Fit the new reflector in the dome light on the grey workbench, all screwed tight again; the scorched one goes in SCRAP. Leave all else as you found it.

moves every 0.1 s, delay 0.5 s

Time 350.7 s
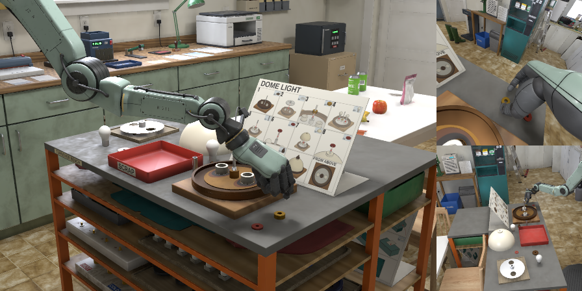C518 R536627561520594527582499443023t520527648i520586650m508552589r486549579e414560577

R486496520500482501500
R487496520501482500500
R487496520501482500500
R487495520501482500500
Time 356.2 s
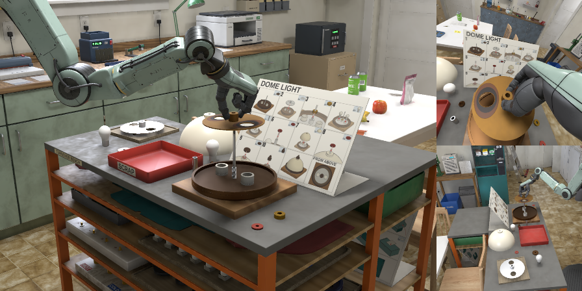C518 R510585603489594532594500534010t520536648i521577649m508553576r486551568e409563581

R480517539500495500500
R475518536501495500500
R472518533501495500500
R468518529501495500500
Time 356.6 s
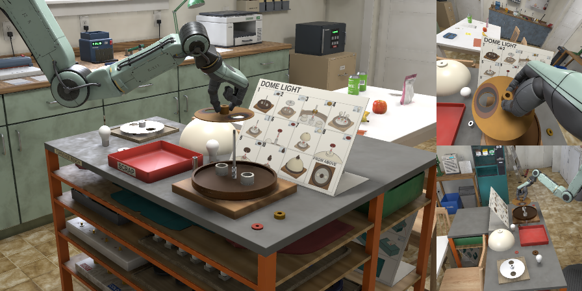C518 R503589622486594531591500541010t520536648i521577649m508553576r486551568e404566587

R465517525500495500500
R462518521500495500500
R460517517501495500500
R458517514501495500500
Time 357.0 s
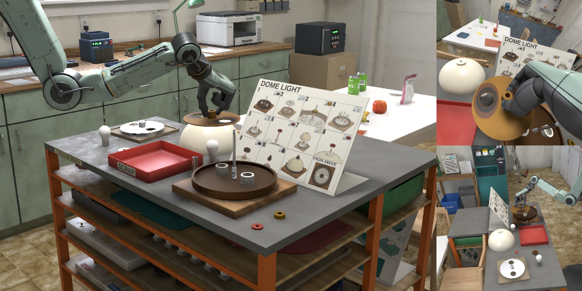C518 R492598638484594529588500548010t520536648i521577649m508553576r486551568e395569592

R457517511501495501500
R457517510501495501500
R459518510500496500500
R465525509500496500500
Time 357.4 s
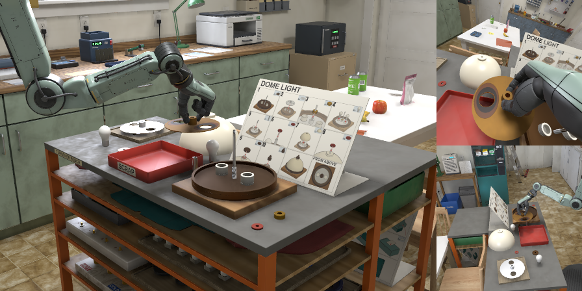C518 R473607648482594528584500555010t520536648i521577649m508553576r486551568e381573592

R472531506
R484530503501498501500
R495525501
R500514500500500500500t503518495m500501500r500501499
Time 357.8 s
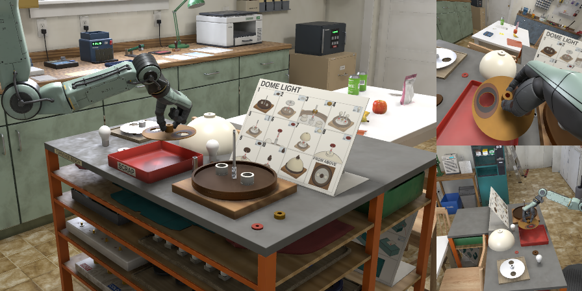C518 R454615653480594527580500561010t520536648i521577649m508553576r486551568e365574588

hold
hold
hold
hold
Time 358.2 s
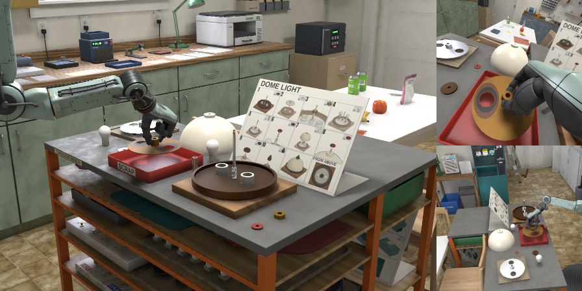C518 R448627654478594527578500563010t520536648i521577649m508553576r486551568e359574586

R500500500
hold
hold
hold
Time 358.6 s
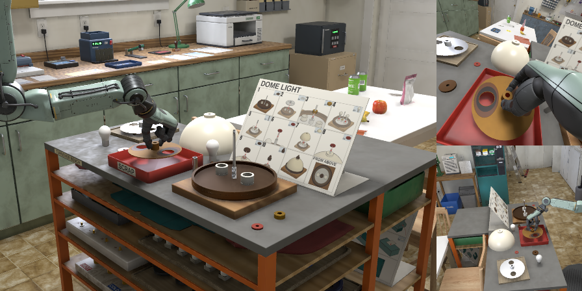C518 R448627654479594526578500562010t521536648i521577649m508554576r486552567e359574586

R500511499
R501522498500500499500
R501525498
R501523499500500499500
R501516499
R500509499t501513496i501487496
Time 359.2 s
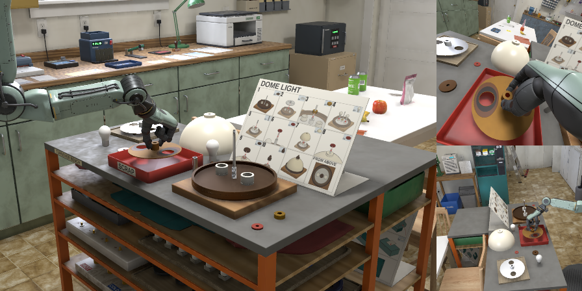C518 R448631654479594526578500563010t521536648i521577649m508554576r486552567e359574586

R500504500500500499500t500504499i500496499
Rt500499500i500501500
hold
R499501500t500499500
